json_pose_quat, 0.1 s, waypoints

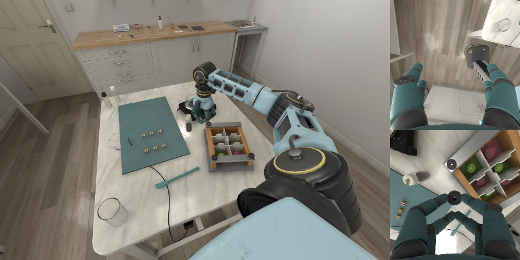R 481 -452 175, 0 0 -100, -98 -20 0, 19, tips 19 -18 130, 19 17 130, -19 6 128, -19 -5 128. L 359 368 476, 0 0 -100, -19 -98 0, 112, tips 19 66 131, 19 -66 131, -19 -66 131, -19 66 131. Base. Head -43 46. Camera 111 -59 654, 51 -48 -72, -68 -73 0
{"right": {"position": [0.481, -0.452, 0.175], "rotation": [0.000, 0.774, -0.633, -0.002], "gripper": 0.019, "thumb": [0.019, -0.018, 0.130], "index": [0.019, 0.017, 0.130], "middle": [-0.019, 0.006, 0.128], "ring": [-0.019, -0.005, 0.128]}, "left": {"position": [0.359, 0.368, 0.476], "rotation": [0.002, -0.995, 0.095, -0.001], "gripper": 0.112, "thumb": [0.019, 0.066, 0.131], "index": [0.019, -0.066, 0.131], "middle": [-0.019, -0.066, 0.131], "ring": [-0.019, 0.066, 0.131]}, "base": [0.000, 0.000, 0.000], "head": [-0.750, 0.795]}

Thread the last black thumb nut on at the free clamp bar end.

{"right": {"position": [0.481, -0.450, 0.176], "rotation": [0.002, 0.774, -0.633, -0.002], "gripper": 0.004, "thumb": [0.019, -0.004, 0.125], "index": [0.020, -0.009, 0.117], "middle": [-0.019, -0.010, 0.119], "ring": [-0.019, 0.011, 0.119]}, "left": {"position": [0.359, 0.370, 0.476], "rotation": [0.001, -0.996, 0.088, -0.001]}, "base": [-0.014, -0.043, 0.036], "head": [-0.745, 0.794]}
